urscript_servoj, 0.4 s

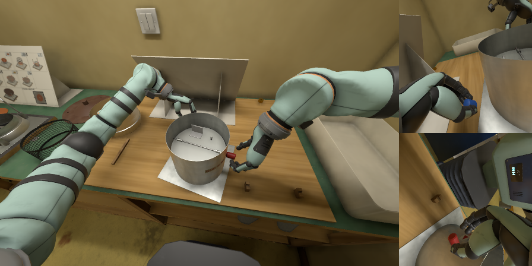R joints 116 66 -91 122 -66 63 48, 396 -54 130, 40 42 -81, -91 22 -34, 30, tips 13 18 105, 18 61 106, 3 61 106. L joints 69 42 -29 73 136 -106 12, 560 123 93, -39 -23 -89, -40 91 -6, 10, tips 13 -28 104, 17 -50 105, 3 -50 105. Torso joints 182. Base. Head 8 36. Camera 187 13 447, 66 12 -75, 14 -99 -3
servoj([2.0169, 1.1602, -1.5890, 2.1379, -1.1591, 1.1070, 0.8352]) # right
rq_move(159) # right
set_thumb([0.013, 0.018, 0.105]) # right
set_index([0.018, 0.061, 0.106]) # right
set_middle([0.003, 0.061, 0.106]) # right
servoj([1.2030, 0.7411, -0.5001, 1.2794, 2.3679, -1.8421, 0.2093]) # left
rq_move(224) # left
set_thumb([0.013, -0.028, 0.104]) # left
set_index([0.017, -0.050, 0.105]) # left
set_middle([0.003, -0.050, 0.105]) # left
set_torso([0.182])
set_base([0.000, 0.000, 0.0000])
set_head([0.1452, 0.6366])

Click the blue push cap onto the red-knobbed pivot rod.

servoj([2.0157, 1.1614, -1.5882, 2.1382, -1.1569, 1.1075, 0.8345]) # right
rq_move(158) # right
servoj([1.1099, 0.8742, -0.4986, 1.3566, 2.4730, -1.7584, 0.5865]) # left
rq_move(255) # left
set_thumb([0.014, -0.038, 0.101]) # left
set_index([0.017, -0.044, 0.103]) # left
set_middle([0.003, -0.045, 0.103]) # left
